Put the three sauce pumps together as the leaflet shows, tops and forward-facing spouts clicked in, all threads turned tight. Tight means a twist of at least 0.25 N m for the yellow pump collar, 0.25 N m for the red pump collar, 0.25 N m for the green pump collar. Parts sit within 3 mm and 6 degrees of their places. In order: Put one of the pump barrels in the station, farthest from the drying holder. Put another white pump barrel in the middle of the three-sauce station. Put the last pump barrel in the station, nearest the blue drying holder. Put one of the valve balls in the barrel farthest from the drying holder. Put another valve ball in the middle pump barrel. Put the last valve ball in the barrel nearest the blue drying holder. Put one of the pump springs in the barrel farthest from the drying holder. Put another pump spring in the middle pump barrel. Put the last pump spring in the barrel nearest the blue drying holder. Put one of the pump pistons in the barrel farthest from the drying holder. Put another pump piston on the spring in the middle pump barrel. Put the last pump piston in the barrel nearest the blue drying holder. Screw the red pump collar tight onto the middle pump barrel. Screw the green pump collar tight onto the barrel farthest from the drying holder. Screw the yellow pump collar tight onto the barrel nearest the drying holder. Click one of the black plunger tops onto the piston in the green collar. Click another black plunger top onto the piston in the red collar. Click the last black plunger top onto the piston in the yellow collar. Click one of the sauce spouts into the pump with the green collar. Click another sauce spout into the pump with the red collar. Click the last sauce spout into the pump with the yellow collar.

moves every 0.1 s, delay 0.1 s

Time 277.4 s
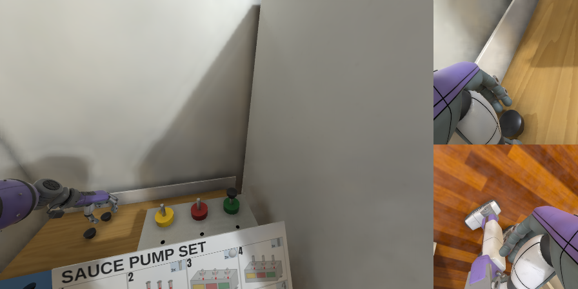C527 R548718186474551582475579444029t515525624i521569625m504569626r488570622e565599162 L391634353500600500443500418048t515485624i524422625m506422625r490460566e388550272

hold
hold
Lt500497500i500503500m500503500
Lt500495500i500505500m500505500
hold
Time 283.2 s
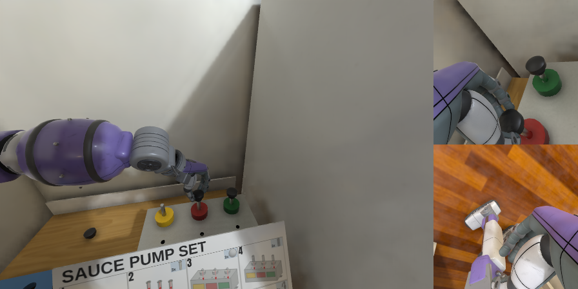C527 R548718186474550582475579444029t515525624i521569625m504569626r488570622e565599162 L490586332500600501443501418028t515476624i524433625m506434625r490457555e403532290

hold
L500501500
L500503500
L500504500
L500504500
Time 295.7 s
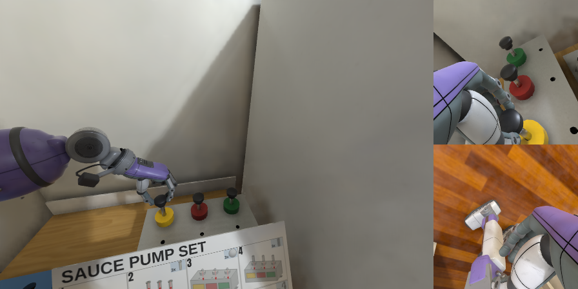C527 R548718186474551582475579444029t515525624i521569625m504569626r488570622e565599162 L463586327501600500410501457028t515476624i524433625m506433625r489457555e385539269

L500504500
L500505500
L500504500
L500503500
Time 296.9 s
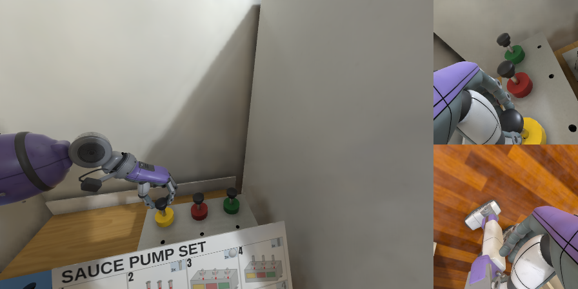C527 R548718186474551582475579444029t515525624i521569625m504569626r488570622e565599162 L463589327501600500410501457028t516476624i524433625m506433625r489457555e385540269

L500505500
L499506500
L499508500
L499510500
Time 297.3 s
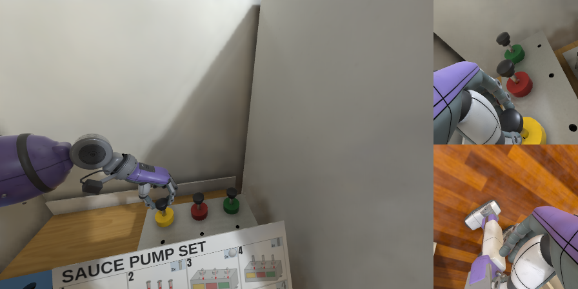C527 R548718186474550582475579444029t515525624i521569625m504569626r488570622e565599162 L463589328501600501410502457028t516476624i524433625m506433625r489457555e385540269

L499510499
L499510499
hold
Lt501479494
hold
L499507499t500489498i499506499m500504499
L499503499t501500500i500500501m500501500
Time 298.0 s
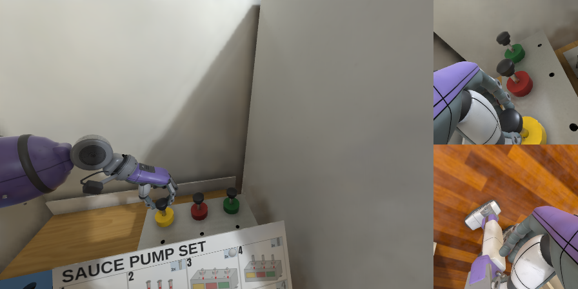C527 R548718186474550582475579444029t515525624i521569625m504569626r488570622e565599162 L463590328501600501410502457028t516476624i524433625m506433625r489457555e385540269

L500501499t500501500i500499500m500499500
L500501499t500501500i500499500m500499500
L500497499t500501500i500498499m500498500
L500491500t500502500i500497500m500497500
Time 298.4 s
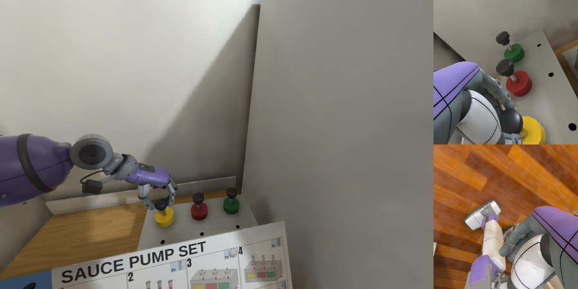C527 R548718186474551582475579444029t515525624i521569625m504569626r488570622e565599162 L463590327501600500410501457032t516478624i524431626m506431625r489457555e385540269

L498483499t500508500i500491500m500491500r500502504
L493475497501502500500t499507500r501503506
L483475492501504501500t499504500r501502507
L471485486501506501500m501498500r500501506
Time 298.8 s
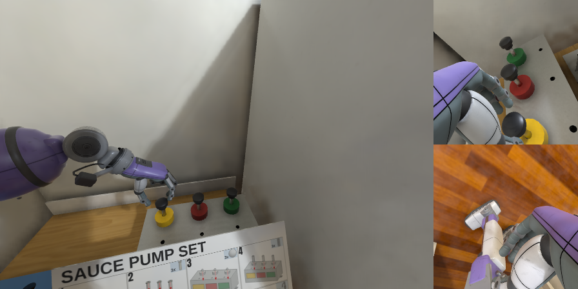C527 R548718186474551582475579444029t515525624i521569625m504569626r488570622e565599161 L462583327501600501409501458045t516484624i524423626m506424625r490459559e385539268

L460499480502508501500r500500504
L454512477502509501500r500500503
L452520476503509502500e488506456
Re502500499 L454524477502509502500e491508459
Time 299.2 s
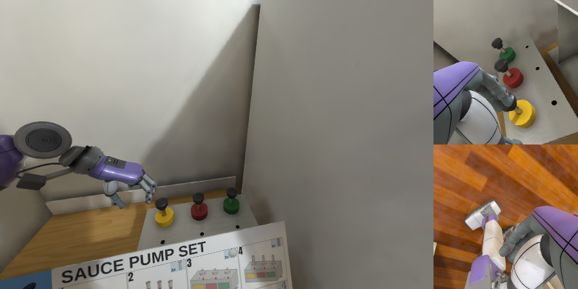C527 R548718186474550582475579444029t515525624i521569625m504569626r488570622e565599162 L447581320500600504405501468048t515485624i524422626m507422625r490460565e379540254

L455528477502509502500
L458530480503509501500
L462536481502508501500
L469536484501506501500
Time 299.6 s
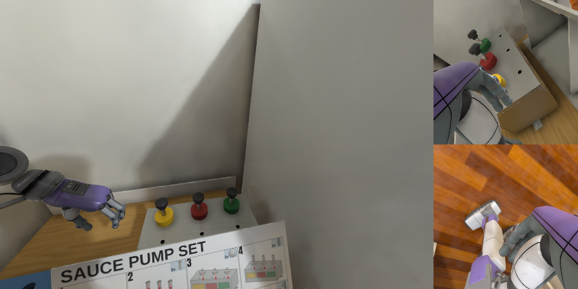C527 R548717186474551582475579444029t515525624i521569625m504569626r488570622e566599161 L428592311499600508402500480048t515485624i524422626m507422625r490460566e376542238

L478535489501504501500
L486532493501503501500e500503497
L493525497e499504501
L497516499
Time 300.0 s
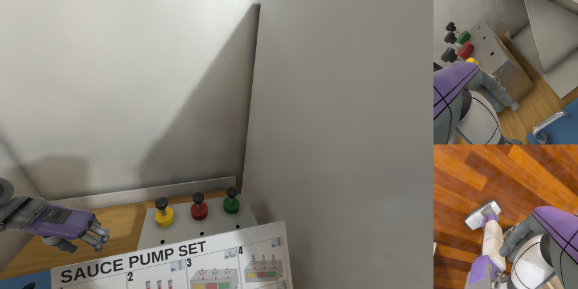C527 R548717186474550582475579444029t515525624i521569625m504569626r488570622e566598161 L418606306499599510401500487048t515485624i524422626m507422625r490460566e376542232

L500508500
L501504500
hold
L500500500
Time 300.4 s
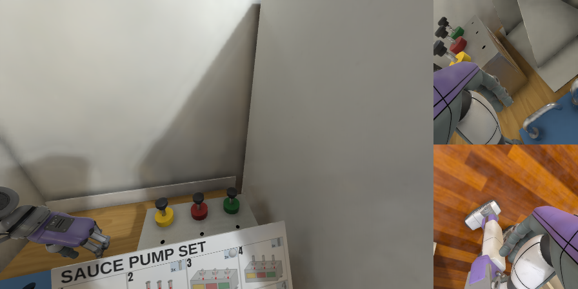C527 R548718186474551582475579444029t515525624i521569625m504569626r488570622e565599161 L417611306498599511401500487048t515485624i524422626m507422625r490460566e376543233

hold
L500502500t500495500i500505500m500505500
L500506500m500510500
L500511500t500495500i500506500m500504500
L500514500t500496500i500506500m500504500
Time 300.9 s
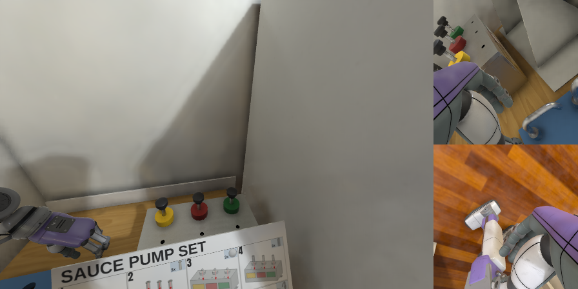C527 R548718186474551582475579444029t515525624i521569625m504569626r488570622e565599161 L417612306498599511401500487041t515482624i524425626m507426625r490460566e376543234

L500515500t500496500i500505500m500503500
L500515500t500496500
L500515500i500502500m500501500
L500516500t501490498i499506499m500504499r500500498
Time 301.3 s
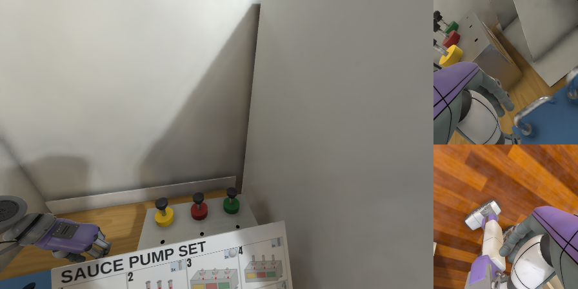C527 R548718186474551582475579444029t515525624i521569625m504569626r488570622e565599161 L417618306498599510401500487031t515477624i524431626m507431625r490460566e376543236

L500516500t500498500i500501500m500501500r500501500
L500515500t500501500i500499500m500500501r500500501
L500515500m500498501r500500501
L500515500i500498500
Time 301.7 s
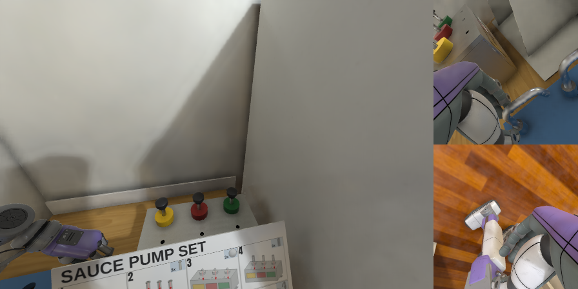C527 R548718186474551582475579444029t515525624i521569625m504569626r488570622e565599161 L417625306498599510401500487024t515473624i524434625m507433625r490460566e376543239

L500514500
L500511500
L500507500
hold
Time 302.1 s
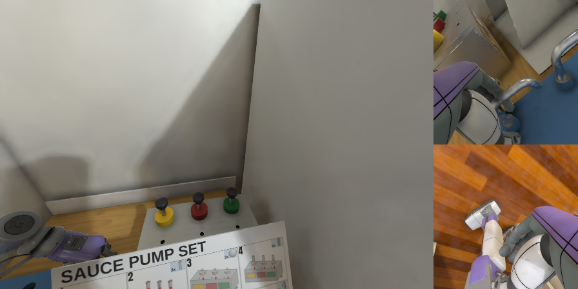C527 R548718186474551582475579444029t515525624i521569625m504569626r488570622e565599161 L417631306498599510401500487028t515475624i524432625m507432625r490460566e377543242

hold
hold
Lt500495500i500505500m500505500
hold
Li500505500m500505500
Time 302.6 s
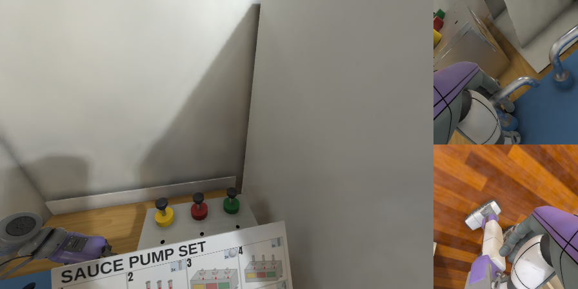C527 R548718186474551582475579444029t515525624i521569625m504569626r488570622e565599161 L417631306498599511401500487024t515473624i524434625m507434626r490460566e377544242

Lt500496500i500505500m500506500
Li500505500m500505500
Lt500497500i500505500m500506500
Lt500496500i500506500m500506500
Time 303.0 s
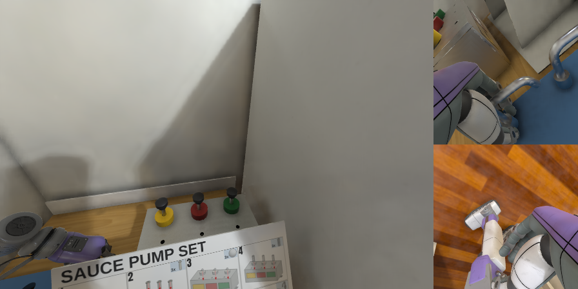C527 R548718186474551582475579444029t515525624i521569625m504569626r488570622e565599161 L417631306498599511401500487013t515469624i524440626m507440626r490460566e377544242

Lt500495499i499503499m500503499
Lt501485495i498507497m499506496r500500498
Lt502476490i498511495m499510493r500500497
L499498500t503475489i498512495m499512493r500500497
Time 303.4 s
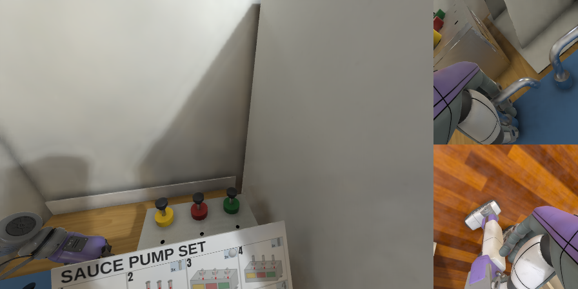C527 R548718186474551582475579444029t515525624i521569625m504569626r488570622e565599161 L417631306498599510401500487010t515467624i523441625m506442625r490460565e377544242

L500492500t503475490i498514495m499513494r500500497
L501483500r500500497
L502472500r500500497
L505465501i496514494r500500497e499500486
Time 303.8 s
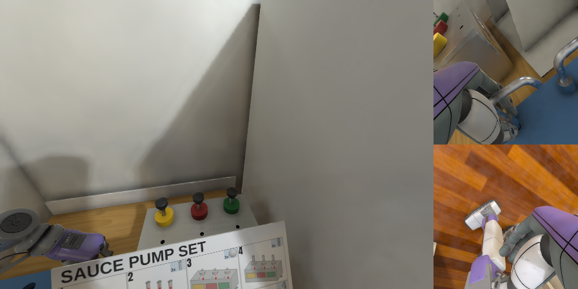C527 R548718186474551582475579444029t515525624i521569625m504569626r488570622e565599161 L418627306498599511401500487007t516465623i525441626m506444625r490460561e376543240

L510462502e499501489
L517463504499500500500i496515494r500499497e500501496
L523466505
L532468506
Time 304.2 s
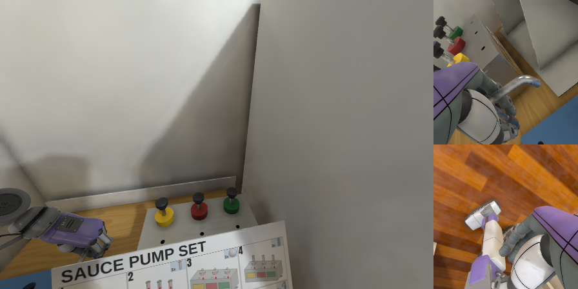C527 R548718186474551582475579444029t515525624i521569625m504569626r488570622e566599161 L423611307498599510401499487007t516465623i524441626m505444625r490459558e376543236

L540469507499500500500i497516494r500499499
L545472508498500500500
L549476510
L551480510499500499500
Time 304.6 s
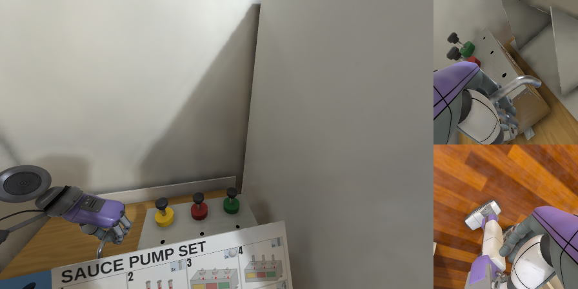C527 R548718186474551582475579444029t515525624i521569625m504569626r488570622e565599161 L439599309498600508401499487007t516465623i524441626m505444625r490458556e377542242

L553483509499500499500
L553486509499500499500
L553490509499500499500
L553492509498500499500e521492547
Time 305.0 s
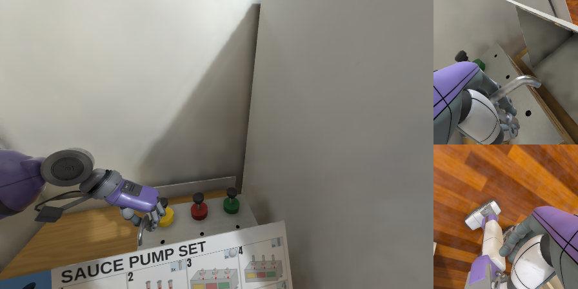C527 R548718186474551582475579444029t515525624i521569625m504569626r488570622e565599161 L462592313498600507401499487007t516465623i524441626m505444625r490458556e381540260

L554494509t502477491i497516493m500511495r500499499e526490547
L554495509499500499500e529491545
L554498508499500499500e533494543
L554499508499500499500e537495541
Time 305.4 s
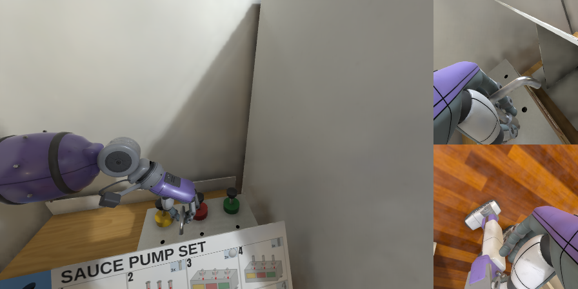C527 R548717186474551582475579444029t515525624i521569625m504569626r488570622e565599161 L484590316499600504401499487007t515465624i525442625m505444625r490457555e392537279

L555499508498500499500e541494539
L551500507
L548500506499500499500
L541500505499500499500
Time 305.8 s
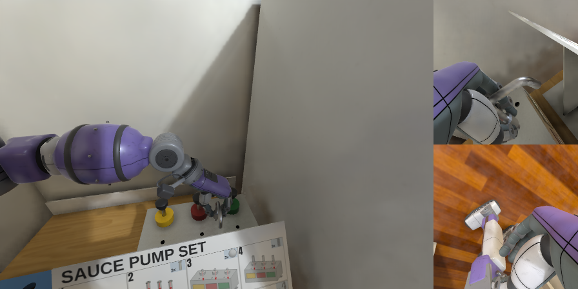C527 R548718186474551582475579444029t515525624i521569625m504569626r488570622e565599162 L506590319499600502401499488007t515465624i525442625m505444625r490457555e409535295

L532500504
L523500503
L514500502500500499500
L507500501
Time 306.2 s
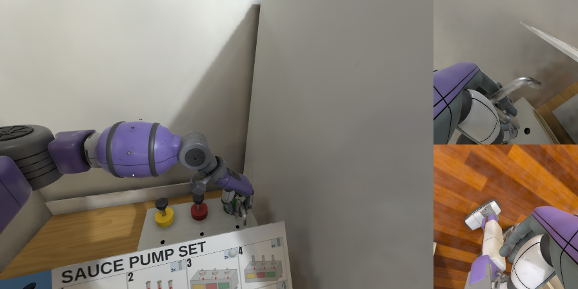C527 R548718186474551582475579444029t515525624i521569625m504569626r488570622e565599162 L519590320499600500401499488007t515465624i525442625m505444625r490457555e422535303

L503500500
hold
hold
hold
L499502500500498499500e498496499
